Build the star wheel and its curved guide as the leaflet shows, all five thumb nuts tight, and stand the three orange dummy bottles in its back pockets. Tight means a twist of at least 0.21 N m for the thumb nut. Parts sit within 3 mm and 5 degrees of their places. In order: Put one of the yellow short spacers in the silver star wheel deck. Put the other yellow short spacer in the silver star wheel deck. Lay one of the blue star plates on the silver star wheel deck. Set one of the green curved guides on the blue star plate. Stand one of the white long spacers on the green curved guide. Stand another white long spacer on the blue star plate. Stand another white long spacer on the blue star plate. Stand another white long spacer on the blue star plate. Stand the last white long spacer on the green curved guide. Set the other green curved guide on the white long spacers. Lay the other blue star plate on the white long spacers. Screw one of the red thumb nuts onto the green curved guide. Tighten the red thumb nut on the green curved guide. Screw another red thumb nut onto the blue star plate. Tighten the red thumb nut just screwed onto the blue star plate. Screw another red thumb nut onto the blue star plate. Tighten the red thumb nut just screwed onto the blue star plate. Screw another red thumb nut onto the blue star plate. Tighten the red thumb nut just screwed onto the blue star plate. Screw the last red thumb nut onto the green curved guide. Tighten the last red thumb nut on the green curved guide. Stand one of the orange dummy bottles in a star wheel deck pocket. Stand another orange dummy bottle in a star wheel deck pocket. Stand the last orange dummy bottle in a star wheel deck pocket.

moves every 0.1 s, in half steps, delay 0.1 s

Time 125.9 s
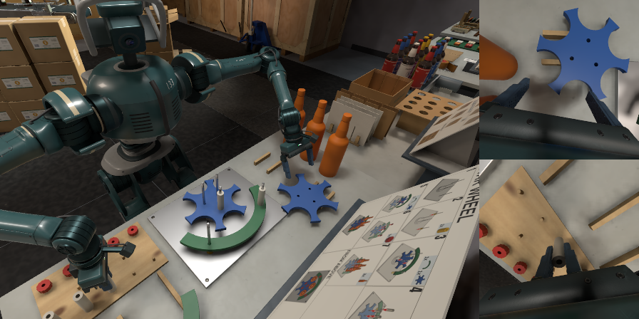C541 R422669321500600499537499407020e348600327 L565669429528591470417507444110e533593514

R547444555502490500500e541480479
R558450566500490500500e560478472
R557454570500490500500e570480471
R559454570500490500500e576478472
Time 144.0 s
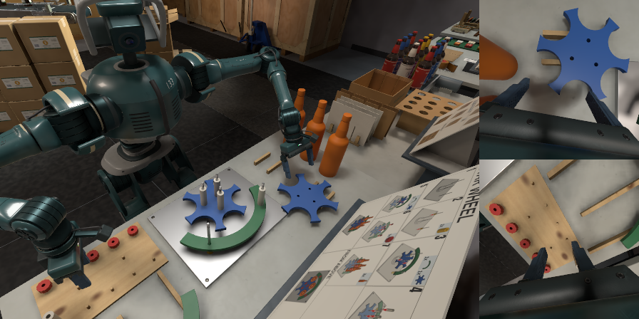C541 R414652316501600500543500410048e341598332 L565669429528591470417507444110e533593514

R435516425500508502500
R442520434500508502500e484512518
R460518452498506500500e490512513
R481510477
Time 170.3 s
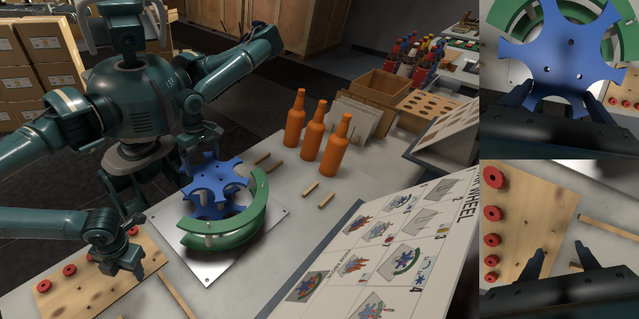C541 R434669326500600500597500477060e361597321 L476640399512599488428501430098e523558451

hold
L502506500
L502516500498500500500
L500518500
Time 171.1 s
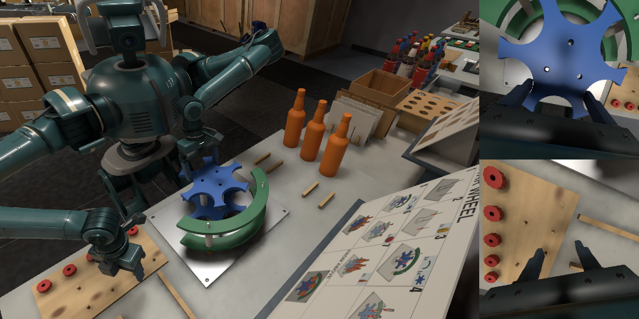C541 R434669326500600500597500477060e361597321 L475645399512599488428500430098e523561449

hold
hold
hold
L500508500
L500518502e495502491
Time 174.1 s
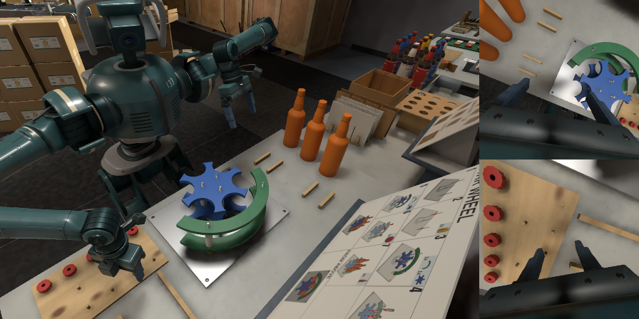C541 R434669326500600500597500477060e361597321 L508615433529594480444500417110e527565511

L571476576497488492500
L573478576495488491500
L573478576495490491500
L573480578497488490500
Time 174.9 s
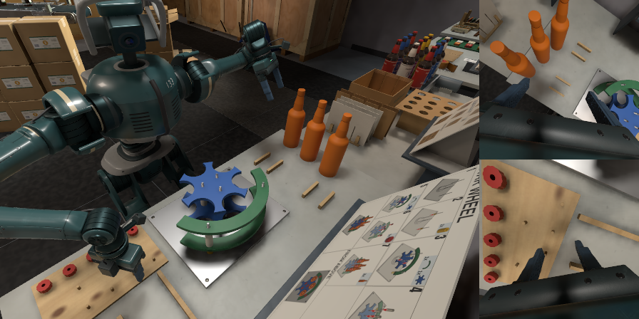C541 R434669325500600500597500477060e361597321 L540606467544588480459499409110e514599539

L560518564499490490500
L543522544499492494500
L519512521
L505502505
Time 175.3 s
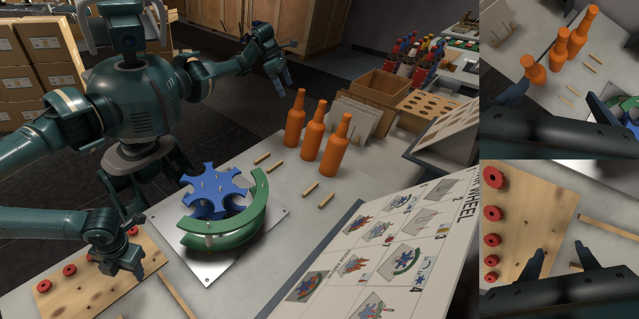C541 R434669326500600500597500477060e361597321 L550609479549585481465500406110e506610544

hold
hold
B498502499
B496506495
B492513490
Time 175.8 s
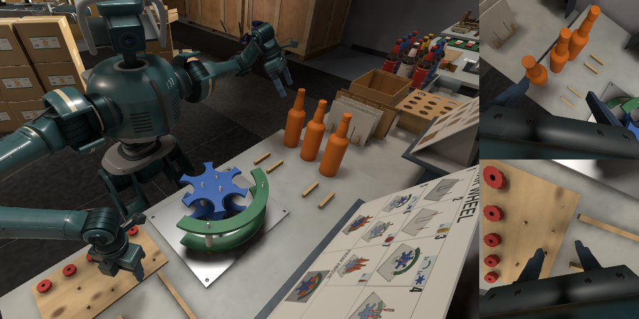C541 R433669326500600500597500477060e360597322 L551609479549585482465500406110e506610545

B488520486
B485526482
B482530478
B481533476
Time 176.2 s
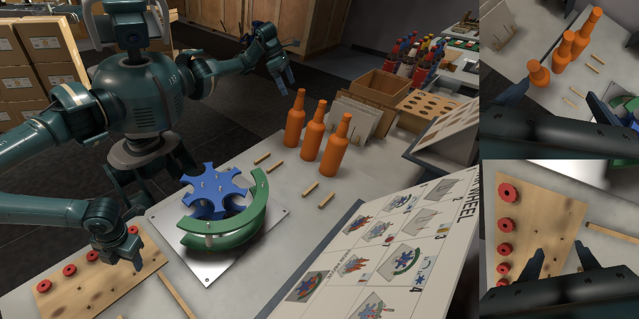C541 R431669332500600500596500474060e357597333 L553609482549585480462500408110e511610550

B480535475
B480535475
B481533476
L500500500 B483529479
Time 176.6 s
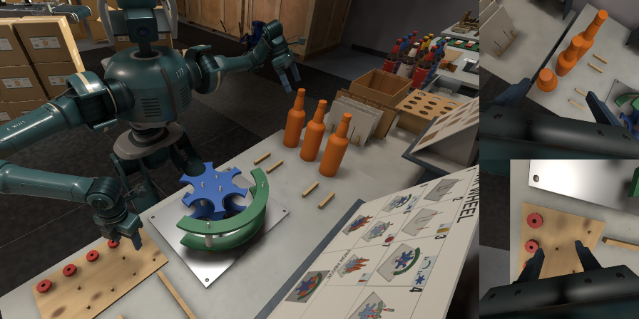C541 R425669350500600500594500466060e352597354 L559609490547585476455500411110e522610559

B485525482
B488520485
B492514490
B496506495
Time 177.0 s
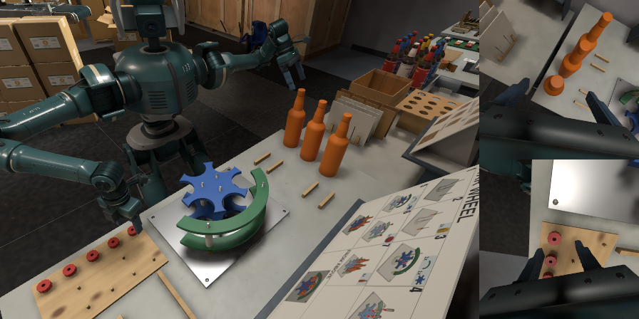C541 R422669363500600500592500461060e350597371 L564609494546585473449500414110e531610566

hold
hold
hold
hold
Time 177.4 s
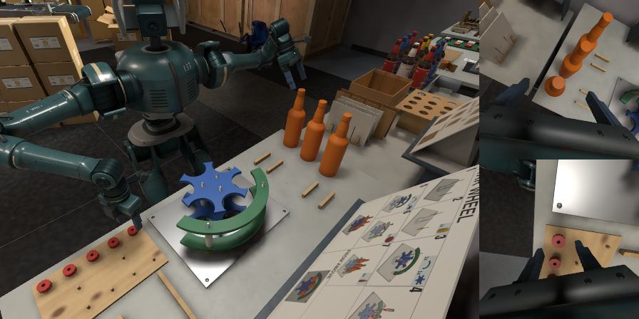C541 R422669364500600500592500460060e349597373 L565609495545585473449500414110e532610567

hold
hold
R500518502500500500488
R498536502
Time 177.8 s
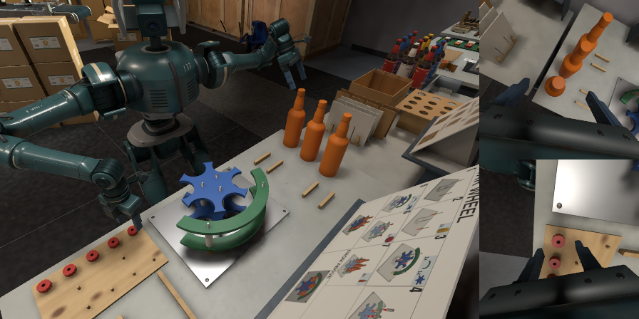C541 R422669364500600500592500460060e349597373 L565609495545585473449500414110e532610567

R498544502
R498540502
R500532500
R500524500
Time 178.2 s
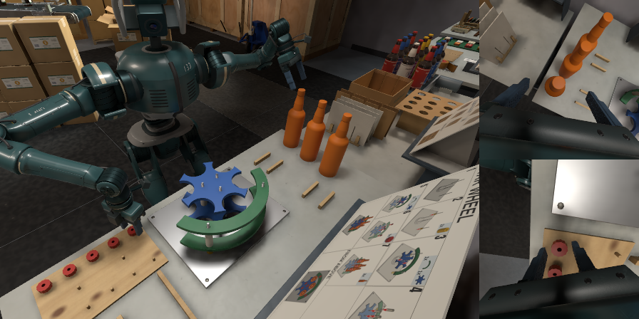C541 R421678365500600500592500460048e351599373 L565609495545585473449500414110e532610567

R500512500
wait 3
R500500500
hold
R500500498
hold
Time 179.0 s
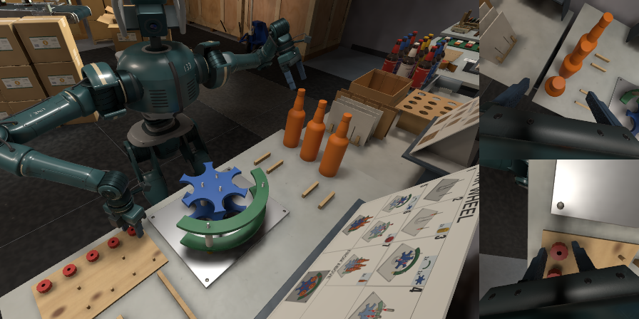C541 R422680365500600500592500460048e351600372 L565609495545585473449500414110e532610567

hold
hold
R500500500500500500460
R500500500500500500460
R500500500500500500460
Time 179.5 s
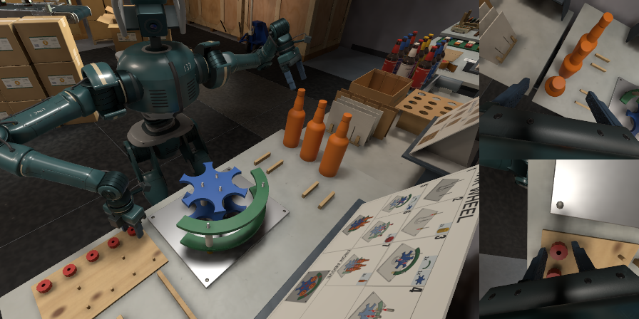C541 R422680364500600500592500460048e351600372 L565609495545585473449500414110e532610567

R500500500500500500461
hold
hold
R500486500
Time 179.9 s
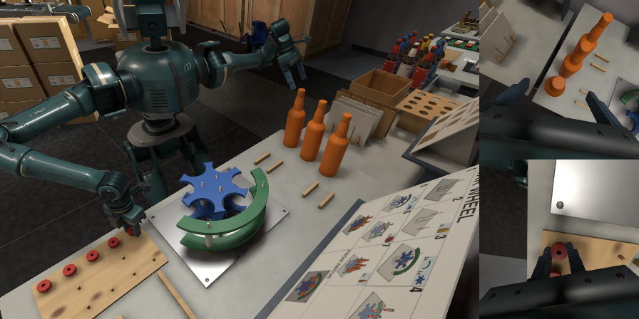C541 R422680364500600500592500460029e351600372 L565609495545585473449500414110e532610567

R500458500
R502428500500492500500
R506408503500478500500
R519402507500468500500
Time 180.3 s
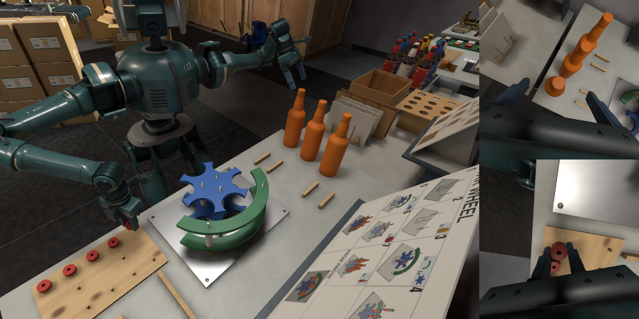C541 R422672364500600500592500462029e349598373 L565609495545585473449500414110e532610567

R541408509500462500500e532470484
R563422514500458502500e558462471
R578434518500456502500
R588448522500458500500
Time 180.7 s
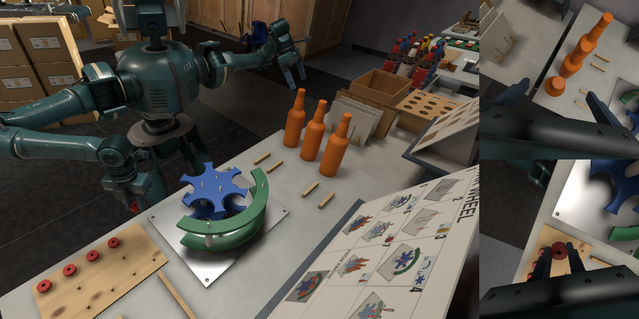C541 R432650367500600499600500492029e355592371 L565609495545585473449500414110e532610567

R594458522500458498500
R598466523500458500500
R600470525500458500500
R602476525500458498500e602480493
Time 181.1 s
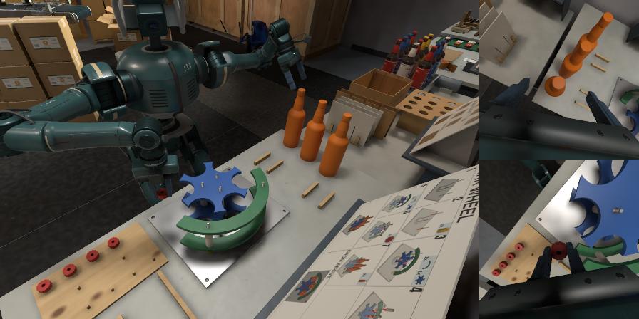C541 R450642371500600499598500520029e375586364 L565609495545585473449500414110e532610567

R602482525500456498500e603480501
R602484523500458500500
R602486525500458500500
R604492526500458498500
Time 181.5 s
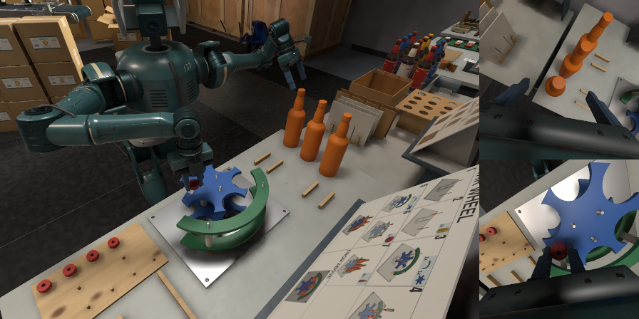C541 R475637377499600500584501554029e398582364 L565609495545585473449500414110e532610567

R604494524500458498500
R604496524500458498500
R602500523498458498500
R602502523498458498500
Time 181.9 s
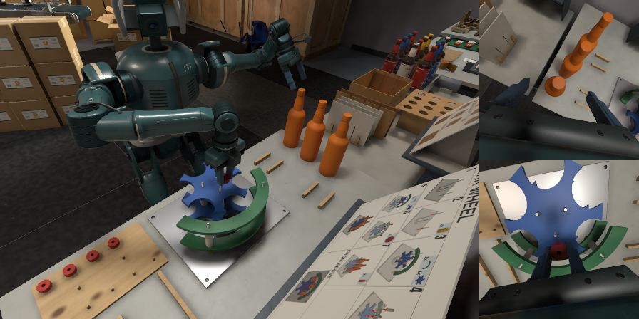C541 R494636382500600500566500575029e420583370 L565609495545585473449500414110e532610567

R604504524498456500500
R598510523500458500500
R588516520500462498500
R565516512498474498500
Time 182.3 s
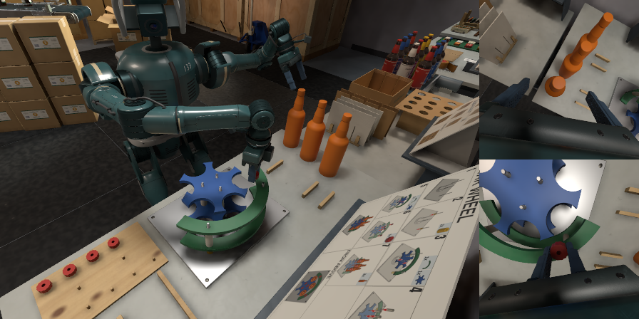C541 R518637388499600501536500593029e442586383 L565609495545585473449500414110e532610567

R530510504498488498500
hold
R499500496
hold
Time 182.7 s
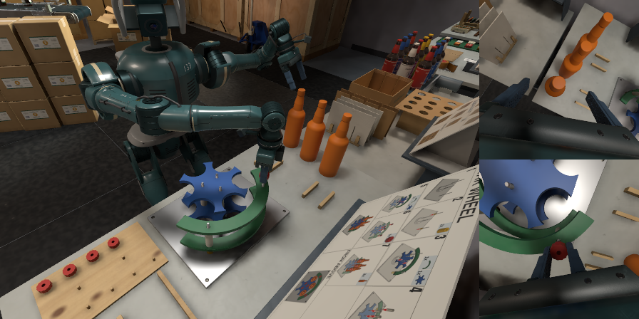C541 R524639389500600500527500596029e449588391 L565609495545585473449500414110e532610567

hold
R500510500
R500520500
R500522500
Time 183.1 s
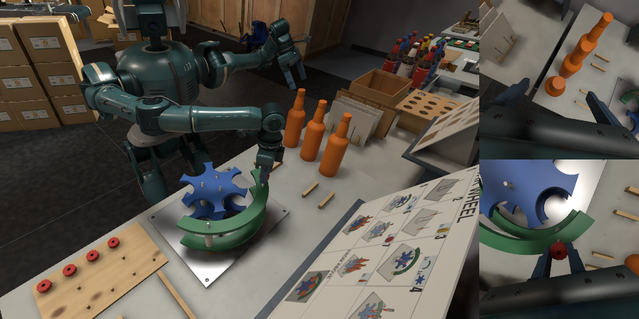C541 R525641389500600500528500596029e449588391 L565609495545585473449500414110e532610567

R500516498
R500512498
R500514500
R500514500
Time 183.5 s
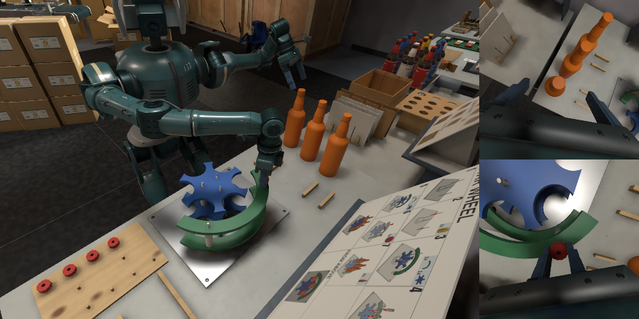C541 R525644389500600500528500596029e449590391 L565609495545585473449500414110e532610567

R500514500
hold
hold
hold
R500504500500546500500
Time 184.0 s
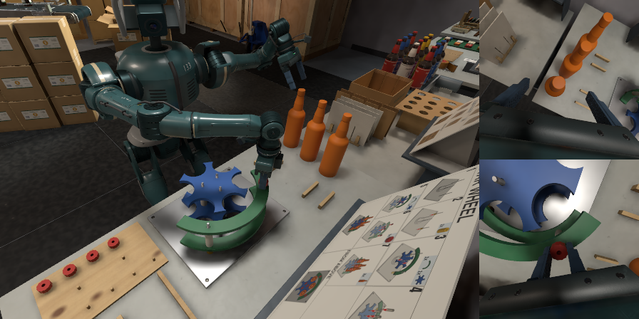C541 R524646389500600500528500596029e449592391 L565609495545585473449500414110e532610567

R500504500500592500500
R500504500500610500500
R500504500500612500500
R500504500500612500500
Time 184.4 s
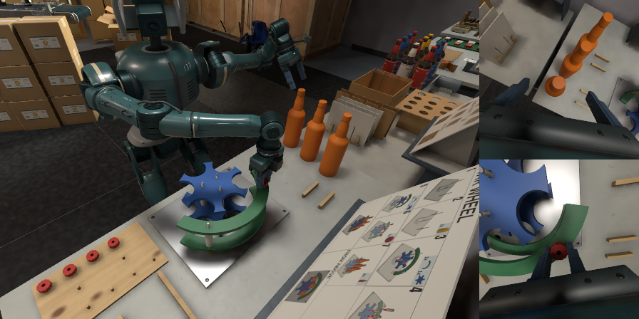C541 R524646389500600500572500569029e449591390 L565609495545585473449500414110e532610567

R500504500500612500500e504490503
R502504500500612500500
R502504500500612500500
R502504500500614500500
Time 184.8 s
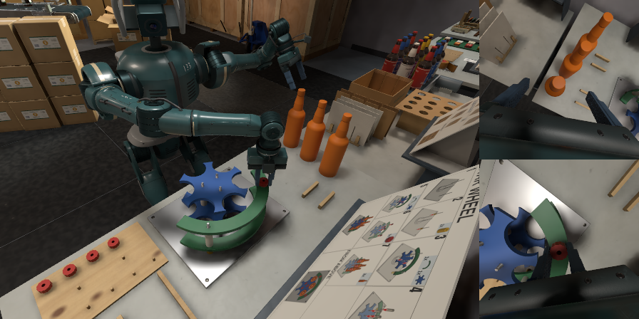C541 R524646389500600500600500494029e449590391 L565609495545585473449500414110e532610567

R502504500500614500500
R502504500500612500500
R502504500500612500500
R502504500500612500500
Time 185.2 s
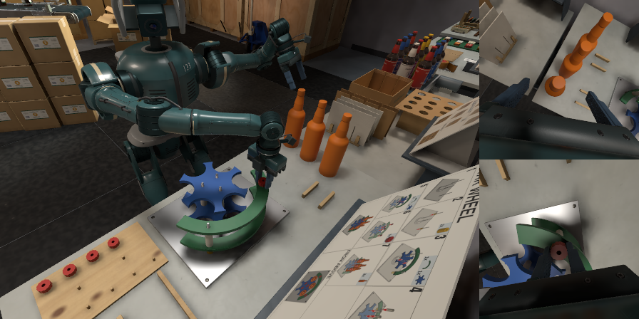C541 R524646389500600500563500422029e449589391 L565609495545585473449500414110e532610567

R502504500500612500500
R502504500500614500500
R502504500500612500500
R502504500500612500500
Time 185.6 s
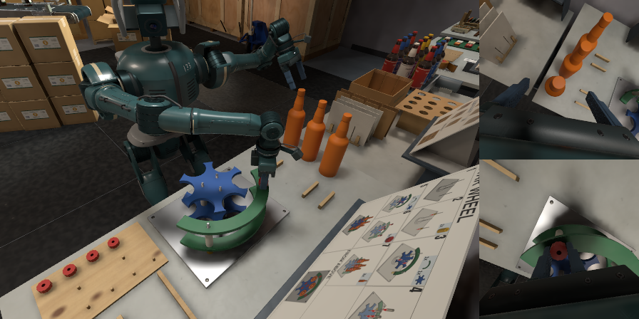C541 R524646389500600500495500400029e449588391 L565609495545585473449500414110e532610567

R502504498500612500500
R502504498500614500500
R502504498500614500500
R502504498500612500500
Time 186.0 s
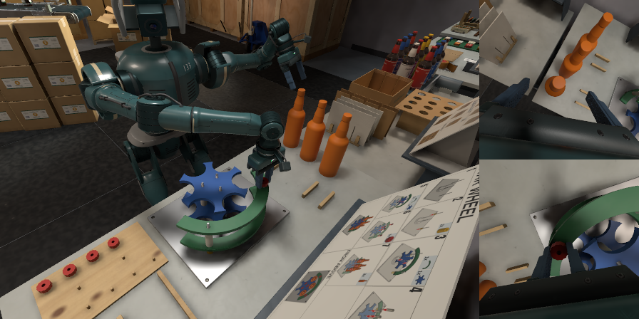C541 R524646389500600500417500444029e449587391 L565609495545585473449500414110e532610567

R502504498500612500500
R502504498500612500500e503488506
R500504498500614500500
R500504498500614500500
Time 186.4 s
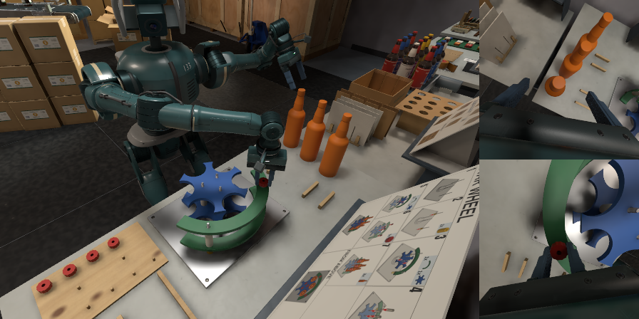C541 R524646390500600500401500513029e450585392 L565609495545585473449500414110e532610567

R500504498500612502500
R500504498500612502500
R500504498500606500500
R500504498500568500500
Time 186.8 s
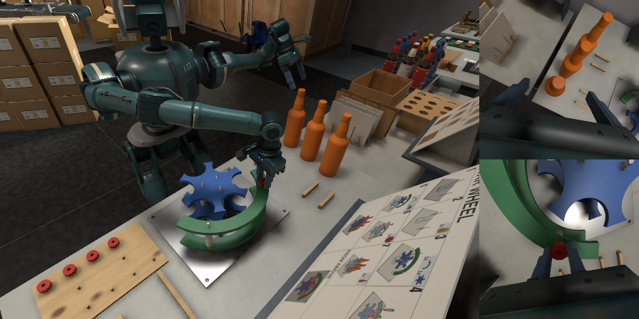C541 R525646389500600500451500587029e450583393 L565609495545585473449500414110e532610567

R500504500500526502500
hold
hold
R500504500500500500510
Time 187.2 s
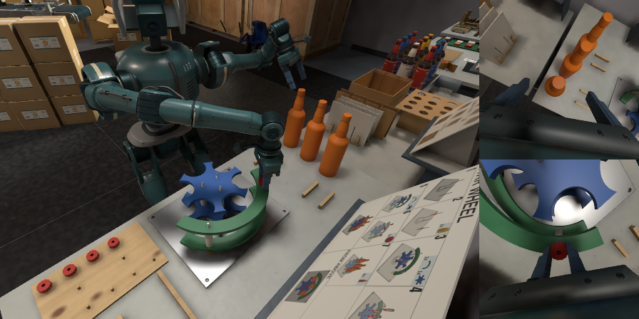C541 R525646389500600500479500598029e450583394 L565609495545585473449500414110e532610567

R500504500500500500509
hold
hold
R498500500500492502500
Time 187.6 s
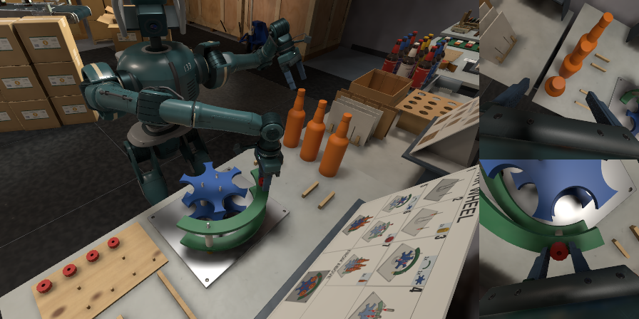C541 R525647389500600500479500598038e450583393 L565609495545585473449500414110e532610567

R500500500500456500500
R500500500500418500500
R500500500500400500500
R500500500500394500500
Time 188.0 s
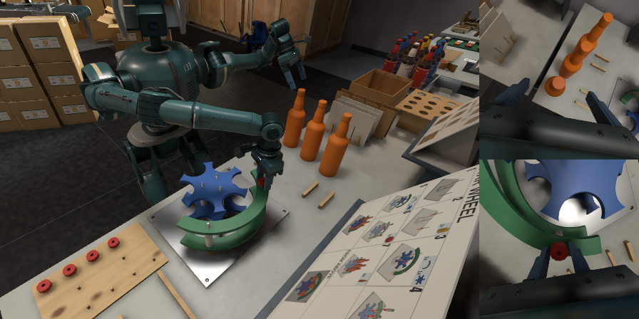C541 R524647389500600500450500587038e450584393 L565609495545585473449500414110e532610567

R500500500500394500500
R500500500500394500500
R500500500500394500500
R500500500500396500500
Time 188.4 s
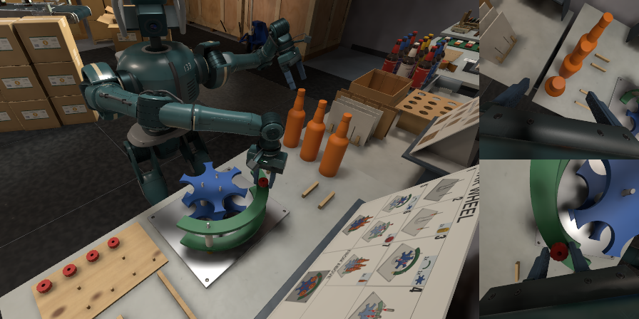C541 R524647389500600500406500535038e450585392 L565609495545585473449500414110e532610567

R500500500500396500500
R500500500500394500500
R500500500500394500500
R500500500500396500500
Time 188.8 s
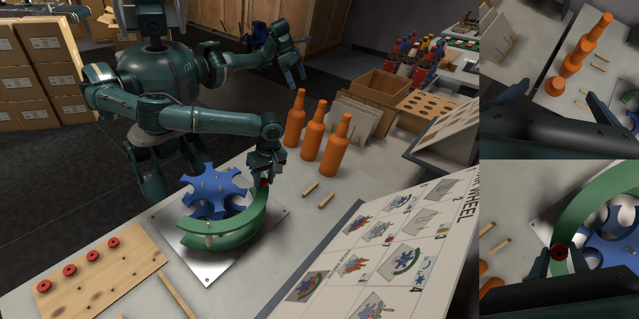C541 R524647389500600500409500459038e449587392 L565609495545585473449500414110e532610567

R500500500500396500500
R502500500500394500500
R500500500500394500500
R500500500500394500500
